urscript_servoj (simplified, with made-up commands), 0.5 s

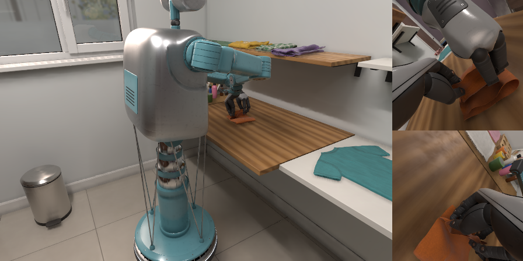R joints 84 -4 -108 70 77 -48 -7, 454 100 817, 11 -28 -95, 10 96 -27, 0, tips 15 43 123, 21 55 125, 4 51 124. L joints 61 26 -67 57 115 -60 -84, 532 95 817, 0 -28 -96, 0 96 -28, 0, tips 17 -45 122, 22 -54 125, 4 -51 123. Torso joints 313. Base. Camera -394 -971 1328, 45 79 -41, 87 -50 -2
right: servoj([1.4575, -0.0672, -1.8856, 1.2213, 1.3494, -0.8314, -0.1274])
right: rq_move(255)
right: set_thumb([0.015, 0.043, 0.123])
right: set_index([0.021, 0.055, 0.125])
right: set_middle([0.004, 0.051, 0.124])
left: servoj([1.0576, 0.4564, -1.1689, 0.9882, 2.0041, -1.0499, -1.4726])
left: rq_move(255)
left: set_thumb([0.017, -0.045, 0.122])
left: set_index([0.022, -0.054, 0.125])
left: set_middle([0.004, -0.051, 0.123])
set_torso([0.313])
set_base([0.000, 0.000, 0.0000])

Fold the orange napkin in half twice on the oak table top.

right: servoj([1.3952, -0.0527, -1.8046, 1.1970, 1.2892, -0.8803, -0.1731])
right: set_thumb([0.017, 0.058, 0.117])
right: set_index([0.020, 0.044, 0.121])
right: set_middle([0.005, 0.047, 0.122])
left: servoj([1.0612, 0.4257, -1.1638, 0.9251, 2.0110, -1.0648, -1.5075])
left: set_thumb([0.020, -0.075, 0.105])
left: set_index([0.019, -0.032, 0.113])
left: set_middle([0.005, -0.044, 0.119])
